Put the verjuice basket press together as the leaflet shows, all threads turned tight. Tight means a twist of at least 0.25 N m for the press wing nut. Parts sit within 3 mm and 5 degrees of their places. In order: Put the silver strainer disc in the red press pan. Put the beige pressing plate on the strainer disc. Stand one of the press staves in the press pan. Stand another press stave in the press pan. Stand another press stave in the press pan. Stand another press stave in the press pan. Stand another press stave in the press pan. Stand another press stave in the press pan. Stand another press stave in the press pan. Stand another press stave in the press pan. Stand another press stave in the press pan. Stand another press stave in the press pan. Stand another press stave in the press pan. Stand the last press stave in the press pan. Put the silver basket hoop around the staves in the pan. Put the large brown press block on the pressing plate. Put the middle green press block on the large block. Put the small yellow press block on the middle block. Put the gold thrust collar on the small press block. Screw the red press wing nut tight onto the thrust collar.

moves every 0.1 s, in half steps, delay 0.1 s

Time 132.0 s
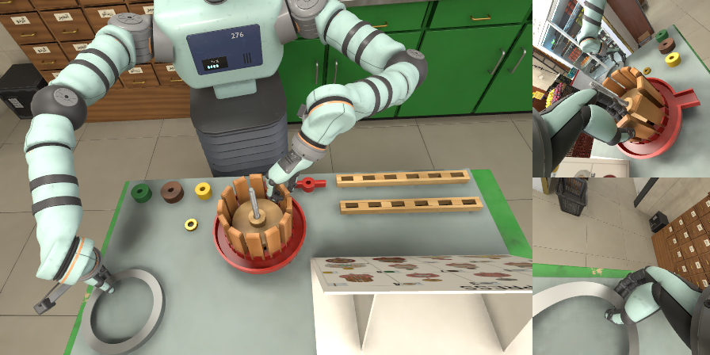C553 R397663305520596479434529569031t513517605i520560605m506561605e392590367 L498634340501600498586500551015t513477605i521449606m506448605e568608401

Lt500502500
hold
hold
Li499500500
Ri500502501
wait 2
L498498499
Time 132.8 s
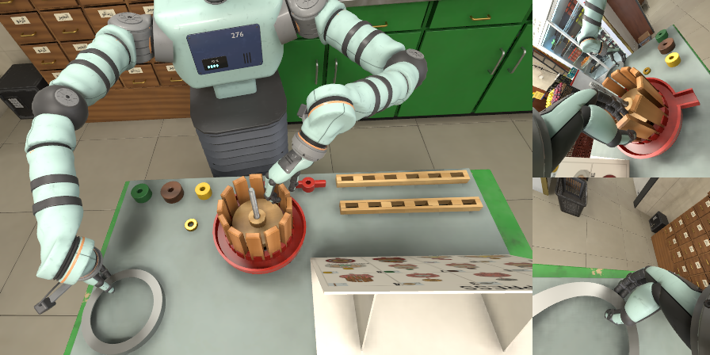C553 R397663305520596479434529569030t513517605i520560605m506561605e392591367 L498634340501600498586500551025t513480605i520442606m506442605e568608401

Ri500503501
hold
hold
R502500504t500505500i500495500m500495500 L500478503
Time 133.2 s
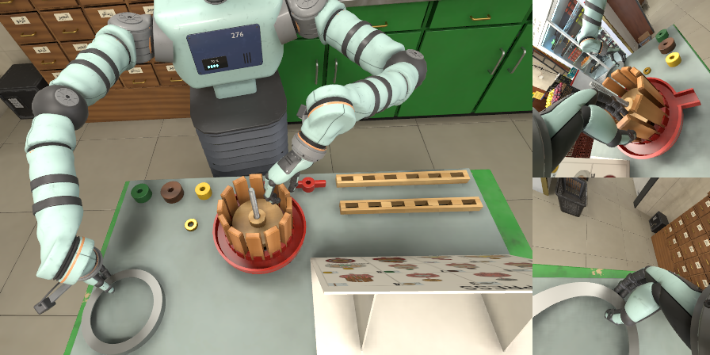C553 R397663305520596479434529569030t513517605i520560606m506561605e392591367 L498634340501600498586500551025t513480605i520442606m506442605e568608400

R502498504i500494500 L505458504t500502500i500498500m500498500
Rt500505500i500493500m500495500 L531444512t500508500i500492500m500492500
R500496503t500505500i500493500m500495500 L567444522t500513500i500487500m500487500
Rt500504500i500494500m500495500 L598468534502500501500t500517500i500483500m500483500
